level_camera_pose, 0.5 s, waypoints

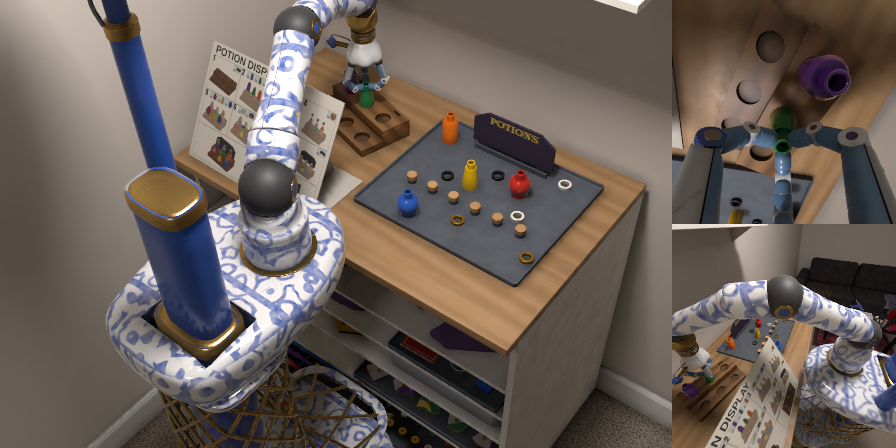R -16 1307 1775, 0 100 1, 85 -1 53, 14, tips 0 -16 132, 12 7 132, -13 6 132. Base. Camera 1409, -5 71 70, 100 7 0
R496827694500600501585499553014t500500500i500500500m500500500 B500500500

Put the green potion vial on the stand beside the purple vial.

R496824694500600501585499553029t500492500i508505500m492505500
